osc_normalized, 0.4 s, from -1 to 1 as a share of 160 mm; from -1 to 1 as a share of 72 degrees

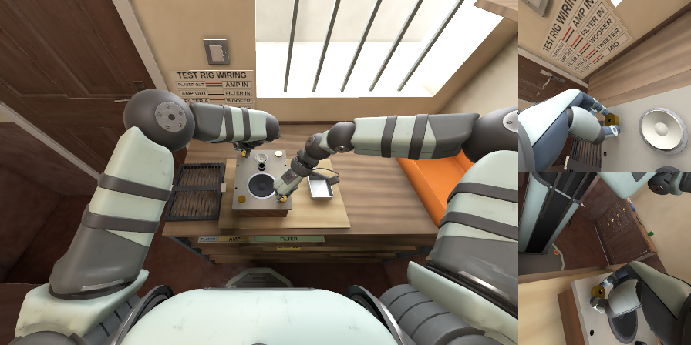R 382 -79 126, 1 1 -100, -53 85 1, 10, tips 13 25 104, 13 57 106, 5 37 53, -8 36 47. L 574 58 126, -1 1 -100, -81 -58 0, 10, tips 13 -23 104, 13 -55 105, 6 -37 53, -9 -35 47. Base. Head 0 55. Camera 127 -1 635, 57 0 -82, 0 -100 0

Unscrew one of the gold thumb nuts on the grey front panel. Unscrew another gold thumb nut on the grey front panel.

[0.000, 0.006, 0.002, 0.001, 0.002, 0.156, 1.00, 0.000, 0.000, 0.000, 0.000, 0.000, 0.000, 0.000, 0.000, 0.000, 0.000, 0.000, 0.000, -0.006, -0.005, 0.000, 0.001, -0.006, 0.162, 1.00, 0.000, 0.000, 0.000, 0.000, 0.000, 0.000, 0.000, 0.000, 0.000, 0.000, 0.000, 0.000, 0.000, 0.000, 0.000, 0.000, 0.000]
